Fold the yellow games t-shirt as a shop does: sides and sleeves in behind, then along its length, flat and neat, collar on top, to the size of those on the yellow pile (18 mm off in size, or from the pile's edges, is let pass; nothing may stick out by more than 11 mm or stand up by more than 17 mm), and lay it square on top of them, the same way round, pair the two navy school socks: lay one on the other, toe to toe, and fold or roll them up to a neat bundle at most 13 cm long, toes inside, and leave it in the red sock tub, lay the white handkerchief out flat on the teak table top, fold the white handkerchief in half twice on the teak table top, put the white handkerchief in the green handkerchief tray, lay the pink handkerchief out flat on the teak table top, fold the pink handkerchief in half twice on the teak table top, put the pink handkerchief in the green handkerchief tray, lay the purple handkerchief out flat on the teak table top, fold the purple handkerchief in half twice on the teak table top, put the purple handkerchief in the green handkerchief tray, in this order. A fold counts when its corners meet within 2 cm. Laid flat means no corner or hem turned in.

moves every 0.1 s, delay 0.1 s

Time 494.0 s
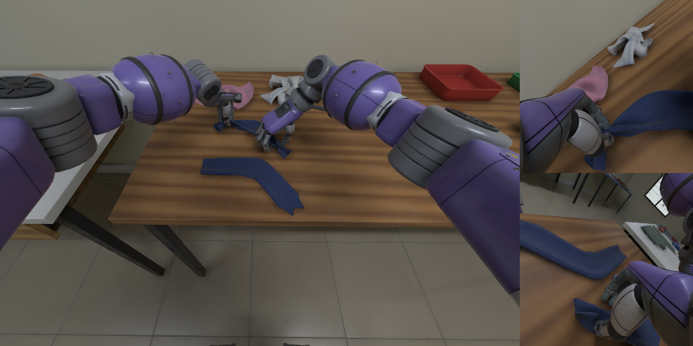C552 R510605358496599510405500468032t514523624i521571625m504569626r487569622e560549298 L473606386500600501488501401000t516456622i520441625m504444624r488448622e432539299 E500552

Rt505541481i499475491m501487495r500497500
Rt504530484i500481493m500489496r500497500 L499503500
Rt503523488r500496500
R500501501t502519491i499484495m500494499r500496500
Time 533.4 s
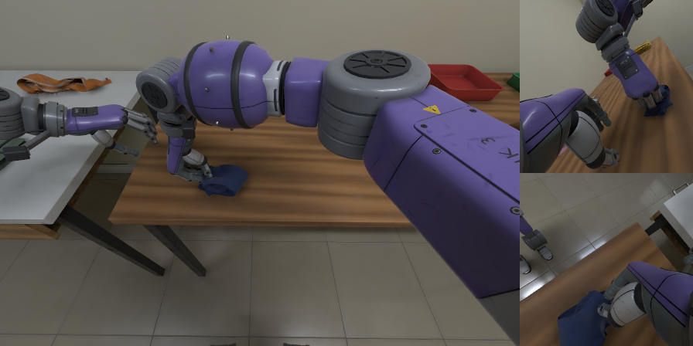C552 R467597325552584516420554474000t520546621i520562626m503553624r487551622e527533299 L428586338533593518419538455039t515480624i521426626m504426626r487425622e379524254 E500552

R494502498500497501500e497508498
R497502499e498506499
R499501500e499501500
hold
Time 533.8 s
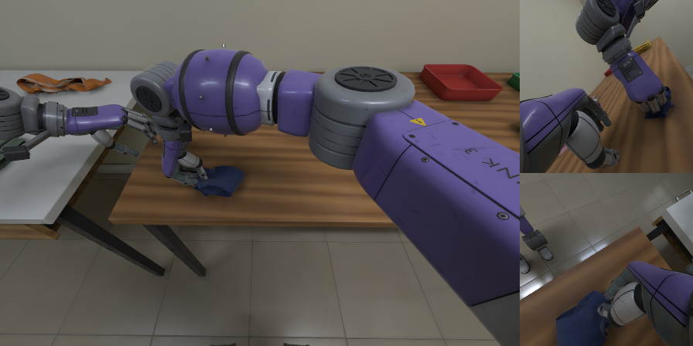C552 R464598324550585518420553471000t520546621i520562626m503553624r487551622e526536298 L428585338533593518419538455039t515480624i521426626m504426626r487425622e379524254 E500552

hold
R498500499499500501500 L495497502499498501500t500501500i500499500m500499500r500499500
R497500499499500502500 L491494504499496502500t500502500m500498500
R495500499499499504500e502501500 L489493504498495503500i500499500e498500495
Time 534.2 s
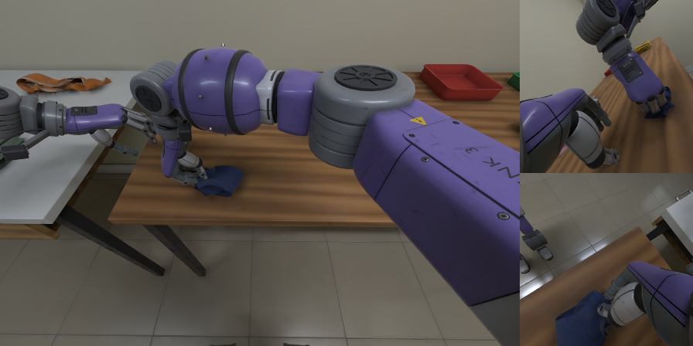C552 R464598324549585517420552471000t520546621i520562626m503553624r487551622e526536298 L427585338533593518419537454040t515481624i521426626m504426626r487425622e379524254 E500552

R494500498498499505500e503503500 L488493504498495503500t500502500i500498500m500498500r500499500e498501495
R493500498498500505500 L488492505498494503500r500499500e498498496
R494500499498500504500 L488491506498493503500t500502500m500498500r500498500
R495500499499499504500 L488491506498493504500i500499500
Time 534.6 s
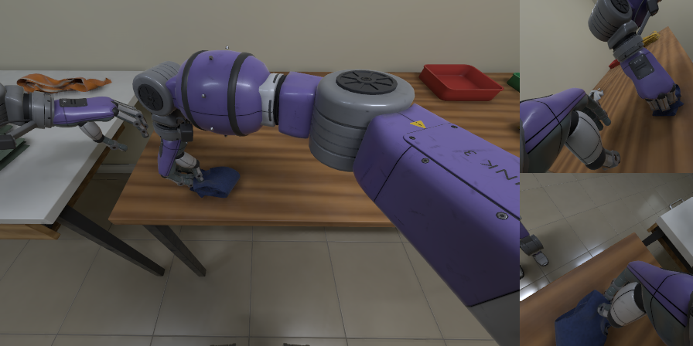C552 R461599323544589516417546469000t520546621i520562626m503553624r487551622e526537298 L422582340528595518422533447044t515483624i521424626m504424626r487424622e378524252 E500552

R495500499499499504500t501533479 L488492506498493504500t500502500i500498500r500498500
R497500499498501505500t499524487i500475490m501494497r500502500 L490491506497493504500
R498500500498502506500t497505498i500487496m501500500r500505500 L491491507497493504500t500502500i500498500m500498500r500498500e500497500
R498501500498501507500t496488503i503498499m501508502r500508499 L494491507497493504500e500499500
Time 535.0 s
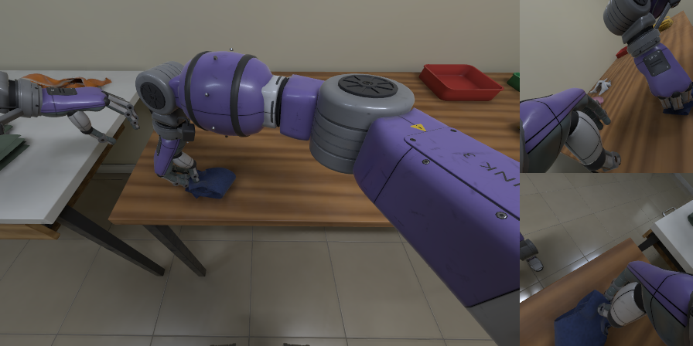C552 R459599323538592514414540468000t520546621i518562626m503553624r487551622e528539298 L417578343520596517426526438047t514484624i521422626m504422626r487422622e378521251 E500552

R498501499497501508500t495489503i504496499m500506502r500506500 L495492507497492503500
R498500499497502508500t494484502i503502499m500510501r500509500 L496490508498492503500
R498500500497502508500t497492501i501501499m500503500r500503500 L497491508498493503500
R498500500497501508500t500492500i500506500m500506500r500507500 L498491508498493502500e502496504
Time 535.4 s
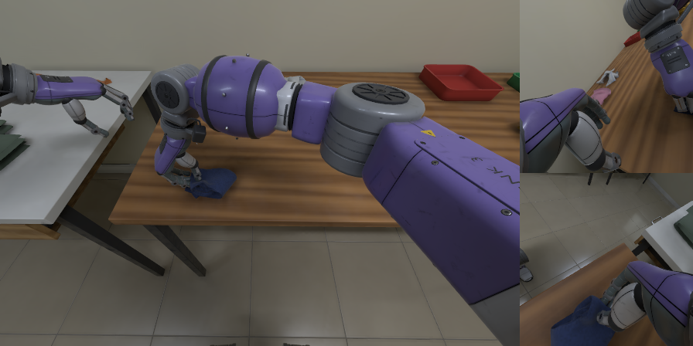C552 R458599322528596510410529469011t515534624i521559625m504560626r487560621e532541299 L414575346514598514433520429050t514486624i521421626m504420626r487420622e378520252 E500552

R498500500498501508500t501500500i499502500m500501500r500502500 L498492508498492502500e502498505
R498501500498502508500t501495500i500507501m500506500r500507500 L498492507497492502500e502497504
R498500499497502508500t500499500i500503500m500502500r500502500 L499492506498493502500e502497504
R498501500497502509500t500494500i500507500m500507500r500507500 L499493506498493502500
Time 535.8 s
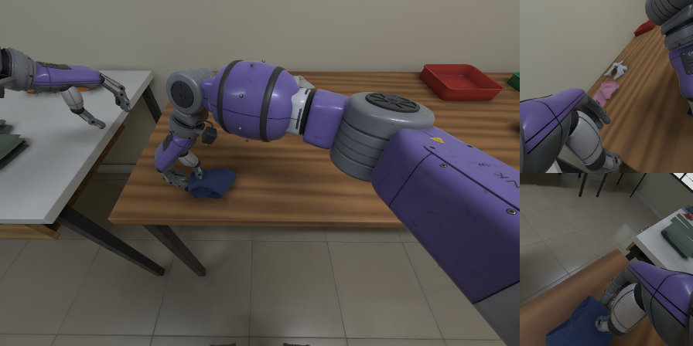C552 R456599322516598506406517470022t515528625i521564625m504565626r487565621e537545299 L413571349510599512441515421050t514486624i521421626m504420626r487420622e379518253 E500552

R498502500497502509500t500499500i500501500m500501500r500501500 L499493506498494502500
R498501500498502508500t500494500i500506500m500506500r500506500 L499493506498494501500
R498501499498502508500t500498500i500501500m500501500r500501500 L498494505498494501500
R498502500497502509500t500493500i500507500m500506500r500507500 L499495504498495502500
